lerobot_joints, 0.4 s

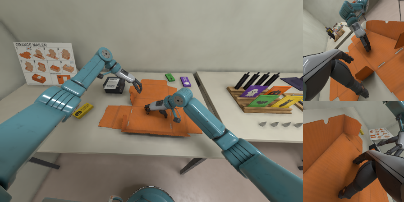R joints 52 13 -46 91 50 -72 -33, 529 9 16, 19 0 -98, 19 98 3, 96, tips 16 -11 122, 21 97 126, 4 105 125. L joints 79 19 -40 46 81 -91 -72, 630 173 99, 0 0 -100, -3 100 0, 96, tips 15 12 123, 21 -104 125, 4 -106 126. Torso joints 228. Base. Head 5 47. Camera 178 6 502, 68 6 -73, 9 -100 0
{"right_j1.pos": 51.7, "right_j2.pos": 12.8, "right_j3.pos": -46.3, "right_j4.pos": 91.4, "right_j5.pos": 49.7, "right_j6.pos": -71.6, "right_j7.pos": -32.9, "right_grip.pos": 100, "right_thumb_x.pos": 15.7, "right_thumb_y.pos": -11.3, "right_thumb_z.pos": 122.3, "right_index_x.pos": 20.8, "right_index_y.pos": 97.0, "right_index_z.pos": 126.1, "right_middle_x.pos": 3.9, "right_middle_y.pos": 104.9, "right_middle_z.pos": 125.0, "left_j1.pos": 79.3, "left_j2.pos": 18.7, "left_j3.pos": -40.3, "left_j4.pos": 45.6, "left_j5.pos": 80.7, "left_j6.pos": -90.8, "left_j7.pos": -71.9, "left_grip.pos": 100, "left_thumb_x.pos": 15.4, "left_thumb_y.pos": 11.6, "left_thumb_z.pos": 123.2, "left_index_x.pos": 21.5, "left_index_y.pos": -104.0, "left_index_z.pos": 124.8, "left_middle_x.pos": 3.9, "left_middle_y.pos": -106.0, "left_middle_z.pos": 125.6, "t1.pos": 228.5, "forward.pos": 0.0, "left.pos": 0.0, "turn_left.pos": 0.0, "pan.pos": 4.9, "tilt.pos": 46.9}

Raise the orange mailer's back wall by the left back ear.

{"right_j1.pos": 51.0, "right_j2.pos": 12.5, "right_j3.pos": -47.5, "right_j4.pos": 89.2, "right_j5.pos": 49.1, "right_j6.pos": -71.1, "right_j7.pos": -33.8, "right_grip.pos": 85, "right_thumb_x.pos": 19.3, "right_thumb_y.pos": -7.2, "right_thumb_z.pos": 122.9, "right_index_x.pos": 24.7, "right_index_y.pos": 87.8, "right_index_z.pos": 127.4, "right_middle_x.pos": 3.8, "right_middle_y.pos": 104.7, "right_middle_z.pos": 125.0, "left_j1.pos": 79.0, "left_j2.pos": 18.1, "left_j3.pos": -40.3, "left_j4.pos": 43.7, "left_j5.pos": 80.6, "left_j6.pos": -90.1, "left_j7.pos": -73.7, "left_grip.pos": 82, "left_thumb_x.pos": 15.4, "left_thumb_y.pos": -1.3, "left_thumb_z.pos": 124.3, "left_index_x.pos": 21.3, "left_index_y.pos": -92.1, "left_index_z.pos": 125.2, "left_middle_x.pos": 3.9, "left_middle_y.pos": -93.1, "left_middle_z.pos": 125.2, "t1.pos": 227.3, "forward.pos": 0.0, "left.pos": -0.1, "turn_left.pos": 0.0, "pan.pos": 4.9, "tilt.pos": 46.9}
